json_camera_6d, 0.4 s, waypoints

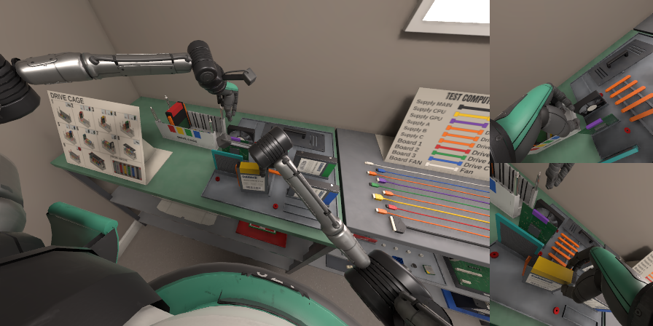R 63 16 515, 1 64 77, 29 -74 61, 30, tips 16 23 125, 24 68 126, 7 68 125, -10 42 56, -22 42 51. L -45 -166 564, 1 64 77, -28 74 -61, 8, tips 15 -30 125, 15 -64 126, 7 -43 74, -10 -40 66, -21 -39 59. Base. Head 17 49. Camera 562, -1 -64 -77
{"right": {"position": [0.063, 0.016, 0.515], "rotation": [-0.957, -0.220, 0.189, 0.290, -0.740, 0.607], "gripper": 0.030, "thumb": [0.016, 0.023, 0.125], "index": [0.024, 0.068, 0.126], "middle": [0.007, 0.068, 0.125], "ring": [-0.010, 0.042, 0.056], "little": [-0.022, 0.042, 0.051]}, "left": {"position": [-0.045, -0.166, 0.564], "rotation": [0.959, 0.211, -0.191, -0.285, 0.738, -0.612], "gripper": 0.008, "thumb": [0.015, -0.030, 0.125], "index": [0.015, -0.064, 0.126], "middle": [0.007, -0.043, 0.074], "ring": [-0.010, -0.040, 0.066], "little": [-0.021, -0.039, 0.059]}, "base": [0.000, 0.000, 0.000], "head": [0.288, 0.849]}

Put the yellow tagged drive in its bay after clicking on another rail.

{"right": {"position": [0.062, -0.004, 0.492], "rotation": [-0.999, -0.003, 0.048, 0.032, -0.778, 0.627], "gripper": 0.044, "thumb": [0.015, 0.016, 0.125], "index": [0.023, 0.077, 0.126], "middle": [0.007, 0.077, 0.125], "ring": [-0.010, 0.040, 0.065], "little": [-0.022, 0.039, 0.058]}, "left": {"position": [-0.045, -0.166, 0.563], "rotation": [0.959, 0.211, -0.191, -0.284, 0.739, -0.611], "gripper": 0.008, "thumb": [0.015, -0.030, 0.125], "index": [0.015, -0.064, 0.126], "middle": [0.006, -0.043, 0.074], "ring": [-0.010, -0.040, 0.066], "little": [-0.021, -0.039, 0.059]}, "base": [0.000, 0.000, 0.000], "head": [0.287, 0.847]}
